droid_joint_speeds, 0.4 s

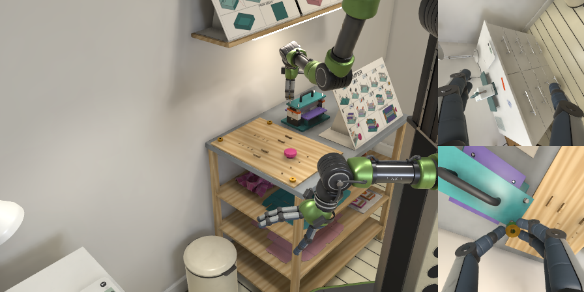R joints 78 15 78 -22 -61 -142, 154 -744 156, 1 4 -100, 37 93 4, 18, tips 0 -17 145, 12 17 146, -12 18 146. L joints -5 -26 121 0 -85 0, 416 191 198, 76 -7 -65, -64 6 -76, 126, tips 0 75 145, 12 -74 147, -12 -74 147. Torso joints 838. Base. Camera 621 999 996, -6 -85 -52, -99 10 -6

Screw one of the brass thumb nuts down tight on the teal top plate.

[0.01, -0.02, -0.02, 0.02, 0.09, 0.00, 0.98, 0.000, 0.000, 0.000, 0.000, 0.000, 0.000, 0.000, 0.000, 0.000, 0.00, 0.00, 0.00, 0.00, 0.00, 0.00, 0.00, 0.000, 0.000, 0.000, 0.000, 0.000, 0.000, 0.000, 0.000, 0.000, 0.000, 0.000, 0.000, 0.000]
